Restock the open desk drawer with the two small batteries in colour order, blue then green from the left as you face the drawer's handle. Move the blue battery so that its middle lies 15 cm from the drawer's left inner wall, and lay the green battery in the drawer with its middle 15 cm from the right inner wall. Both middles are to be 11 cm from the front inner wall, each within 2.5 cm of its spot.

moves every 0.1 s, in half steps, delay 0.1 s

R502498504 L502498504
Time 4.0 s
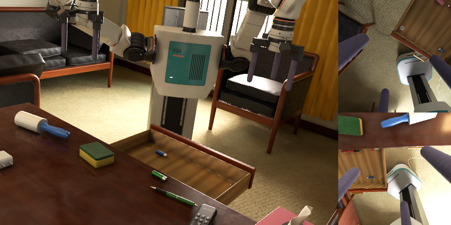C521 R441570540500600500401500489116e400543621 L587570518500600500401500489116e595512616

R514502504500498500500
R533508508500494500490
R556516513500488500500
R574522518500486500478
R588528520500482500500
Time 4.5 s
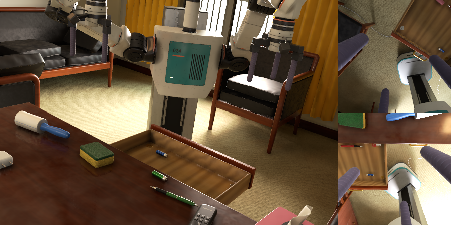C521 R449573541500600500402500483111e401543620 L587570518500600500401500489116e595512616

R592530520500482500482
R594530521498482499500
R597530521498480499488
R597532521501480498500 L501498503
R596534522501482498489
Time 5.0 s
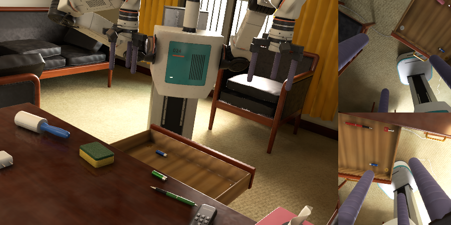C521 R475582546499600500406499465070e405545612 L587570518500600500401500489116e595512616

R592538520499482497500
R589544518498480499488
R576544516500482500500
R556540513501488498500e524530461
R543536511499490497500e516554458
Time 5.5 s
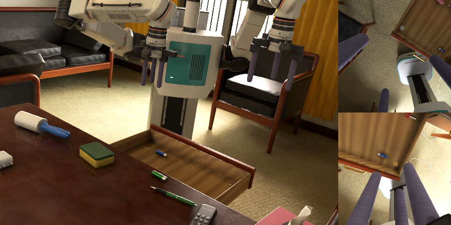C521 R498593551499600500413499450046e414546601 L587570518500600500401500489116e595512616

R538538508499490497500e517560456
R542548509498486499500e523564455
R547562512500484500500e527568456
R546576511500484500500e526572460
R539586509500482500500e520564470
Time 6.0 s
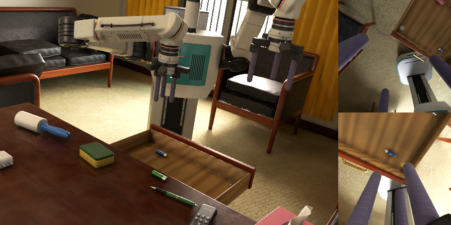C521 R509608553500600500420500440046e419562590 L587570518500600500401500489116e595512616

R531594508500482500500e513556480
R522596507498482499500e509554487
R514594504498482499500e500560493
R508590503500482500500e502558494
R502576501500484500500e498544499
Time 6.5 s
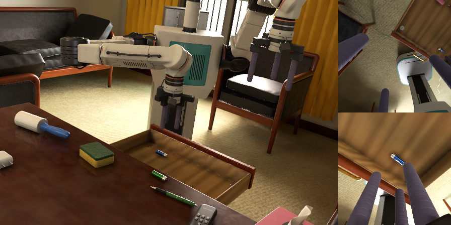C521 R516634554500600500432500427046e423578584 L587570518500600500401500489116e595512616

R501556503498488499500
R501532503498494499500
L501498503
hold
hold
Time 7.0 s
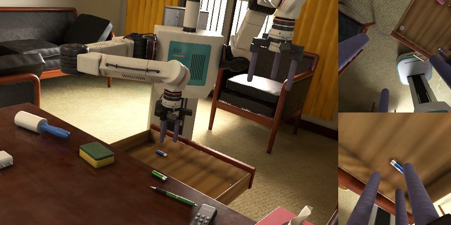C521 R516645554500600499438500422046e422585584 L587570518500600500401500489116e595512616

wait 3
R501496503
hold
hold
R499500502
R491510503
R483522503
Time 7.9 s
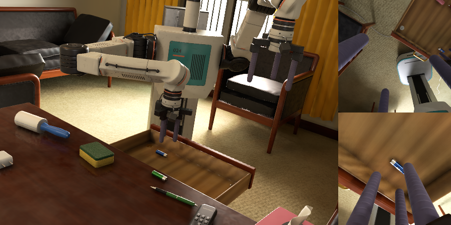C521 R515645555500600499437500422046e422585584 L587570518500600500401500489116e595512616

R484536502
R489548502
R493550503
R499544502
R502532501
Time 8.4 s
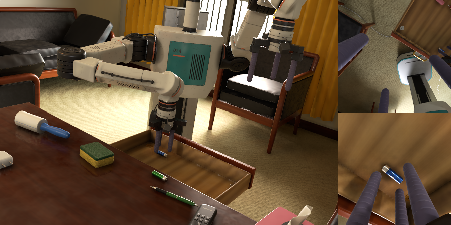C521 R512657555500600500438500422046e419590587 L587570518500600500401500489116e595512616

R502520501500500500500
R502510501
R502504501
hold
hold
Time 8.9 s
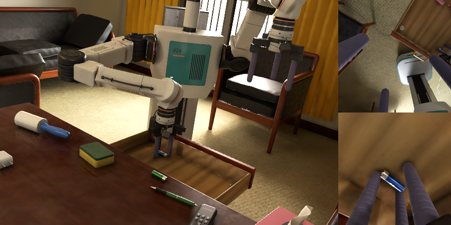C521 R512662555500600500437500422046e420593587 L587570518500600500401500489116e595512616

R501498503500500500473
hold
hold
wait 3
R500496500
R500484500
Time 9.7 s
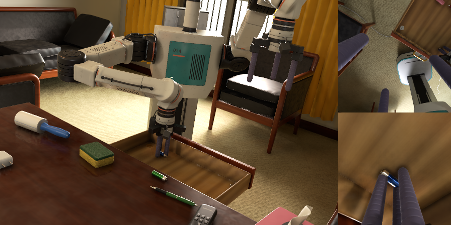C521 R512662555500600500438500422023e420593587 L587570518500600500401500489116e595512616

R501470503
R501460503
R501456503
R501470503
hold
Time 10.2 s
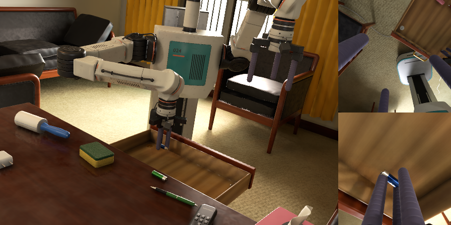C521 R512653555500600500437500422023e419589587 L587570518500600500401500489116e595512616

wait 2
R502498501
R507498493
R516498479
R526498464
R536498449
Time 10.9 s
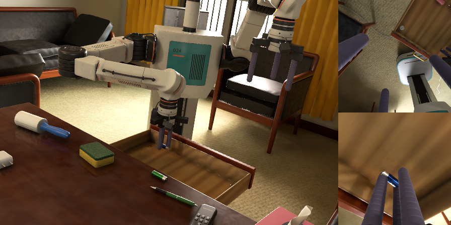C521 R514653553500600500437500422023e421588585 L587570518500600500401500489116e595512616

R544500438
R548502431
R550502428
R550502428
R549506429
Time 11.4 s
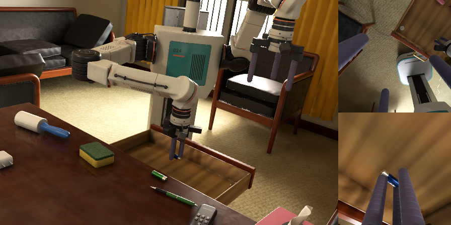C521 R525654535500600501437501422023e437587577 L587570518500600500401500489116e595512616

R547510433
R537514443
R526518460
R515522477
R506522492
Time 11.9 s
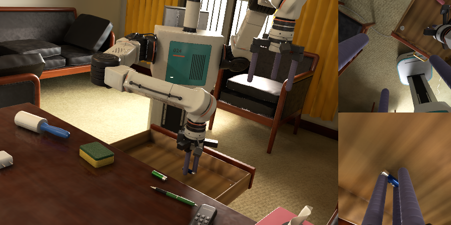C521 R536657519500600501437500422023e454588571 L587570518500600500401500489116e595512616

R500518500
R499510502
R499504502500502500517
hold
R501498503
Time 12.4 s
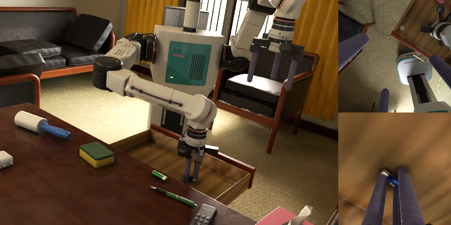C521 R537662517500600500437500422023e455591571 L587570518500600500401500489116e595512616

hold
hold
hold
hold
hold
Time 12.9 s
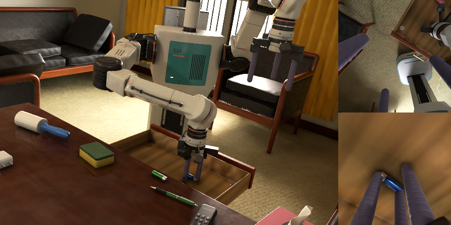C521 R537662517500600500437500422040e455591571 L587570518500600500401500489116e595512616

hold
hold
R501476503
R499452502
R498428499497500501500
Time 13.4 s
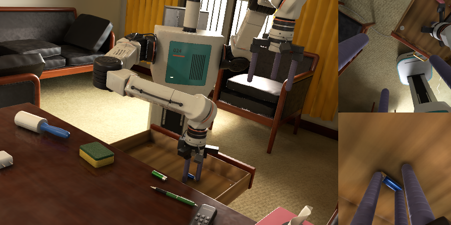C521 R537660517500600500437500422040e455590571 L587570518500600500401500489116e595512616

R496414495496500502503
R492404487498498503500
R485402478498498503500
R479408467495500504500
R470416454495500504500
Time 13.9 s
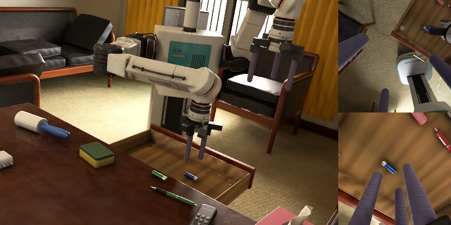C521 R535637514498600498438497422043e455576571 L587570518500600500401500489116e595512616

R463428440495500504500
R458442429495500504500
R453460423494500506503
R450470419494500506500
R452482420495500504500
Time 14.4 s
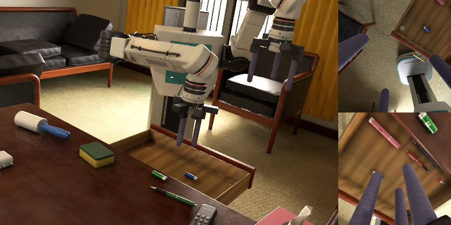C521 R525619496494600493438491422043e461565572 L587570518500600500401500489116e595512616

R456490425493500503500
R462498441493500503500
R473500458495500504500
R487500480
hold
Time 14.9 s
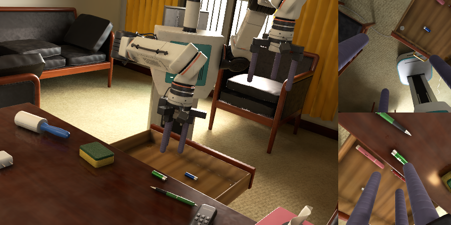C521 R514617478492599490438487423046e473565571 L587570518500600500401500489116e595512616

hold
hold
hold
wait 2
R499500504
hold
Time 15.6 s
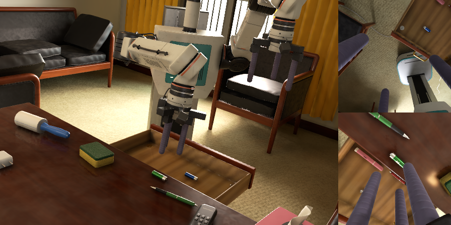C521 R514617477491599489438486423046e473565571 L587570518500600500401500489116e595512616

hold
hold
R492510497
R485526490
R483544486
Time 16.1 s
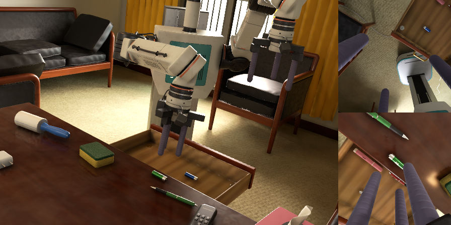C521 R512619476491599489438486423046e473566571 L587570518500600500401500489116e595512616

R484554487
R487556491
R493550496
R496536499
R497524501
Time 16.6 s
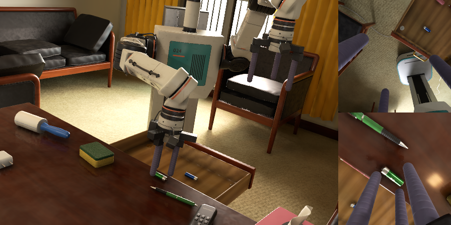C521 R509634473491599489438486423046e474573570 L587570518500600500401500489116e595512616

R496512502
R499504504
hold
R501502503500500500472
hold
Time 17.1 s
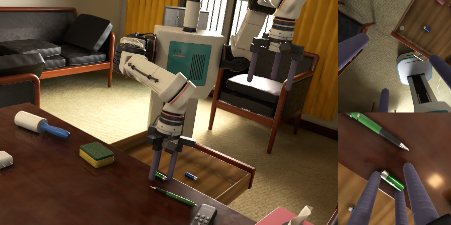C521 R509636472491599489438486423046e474575570 L587570518500600500401500489116e595512616

hold
hold
R499498504
hold
R499496504
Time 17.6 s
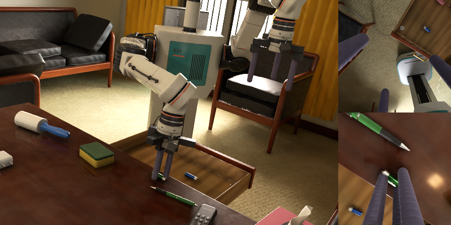C521 R509636472491599489438486423022e474575570 L587570518500600500401500489116e595512616

R499484504
R499470504
R499458504
R499456504
R499470504
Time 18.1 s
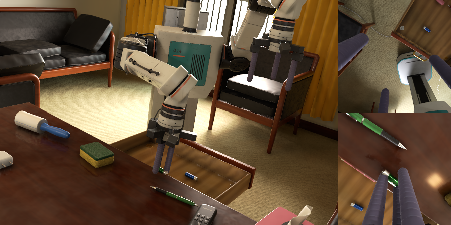C521 R509630472491599489438486423022e475573570 L587570518500600500401500489116e595512616

hold
R499498504
hold
hold
hold
R498496506
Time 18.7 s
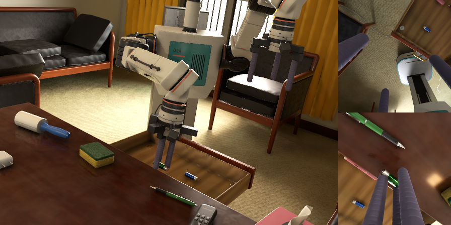C521 R509628472491599489438486423022e476571570 L587570518500600500401500489116e595512616

hold
hold
R498498506
hold
hold
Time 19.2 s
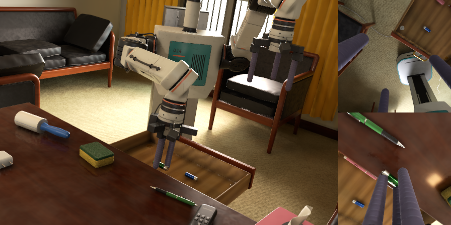C521 R509627473491599489438486423022e475571570 L587570518500600500401500489116e595512616

R500498522
R501498542501500498500
R501496553
R502498562504500498500
R502498566504500498500
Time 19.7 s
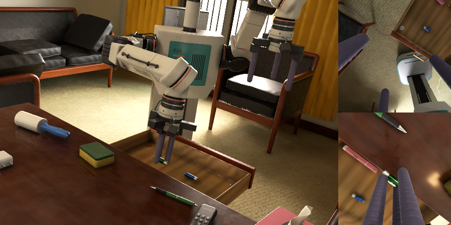C521 R509627481492599489438486423022e463570571 L587570518500600500401500489116e595512616

R502500573505500496500
R504500584505500496500e439512512
R505502594507500497500
R504508603507500497500
R505516609507500497500
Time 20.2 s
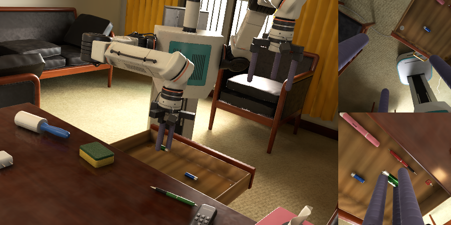C521 R510628503495600492438490422022e444570575 L587570518500600500401500489116e595512616

R505526609507500497500
R504538603508500496500
R505554594508500496500
R505568583507502497500
R506580564507500497500
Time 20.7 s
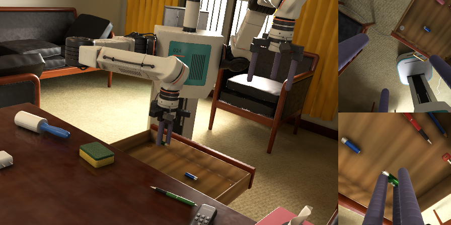C521 R511639530498600497437496422022e428577581 L587570518500600500401500489116e595512616

R503584543505500496500
R501574524
R499556512501500498500
R501538506
R502526504
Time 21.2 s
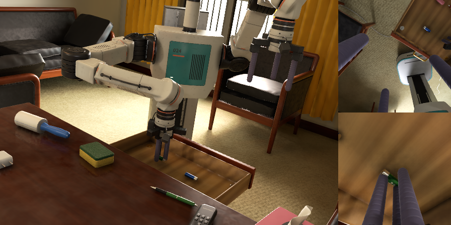C521 R511658538500600500437500422022e424588583 L587570518500600500401500489116e595512616

R502512501
R502504501500500500518
R502500501
hold
hold
